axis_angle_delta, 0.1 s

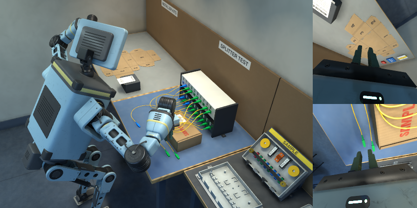R 350 -465 118, -1 -8 -100, 98 -20 1, 19. L 448 417 275, 37 11 -92, -29 96 0, 19. Base. Camera -317 -1294 1149, 46 65 -61, 81 -58 0

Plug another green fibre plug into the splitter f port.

right position: -0.1 0.0 -0.7
base: 0.0 0.0 0.0
